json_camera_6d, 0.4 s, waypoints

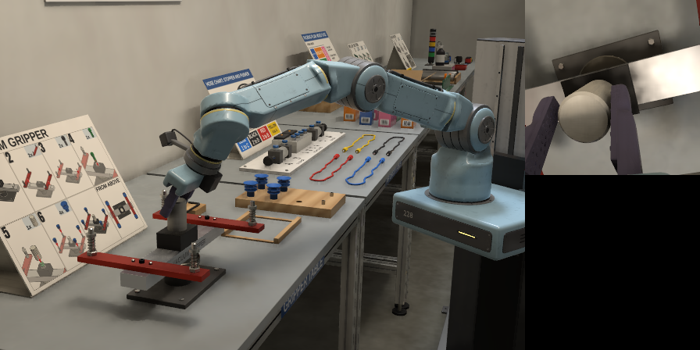R -154 53 1294, -45 79 41, 42 -22 88, 44. Base. Camera 511, 1 -97 -25
{"arm": {"position": [-0.154, 0.053, 1.294], "rotation": [-0.789, -0.571, 0.228, 0.417, -0.224, 0.881], "gripper": 0.044}, "base": [0.000, 0.000, 0.000]}

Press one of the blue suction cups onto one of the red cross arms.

{"arm": {"position": [-0.141, 0.001, 1.305], "rotation": [-0.766, -0.580, 0.277, 0.484, -0.237, 0.842], "gripper": 0.054}, "base": [0.000, 0.000, 0.000]}
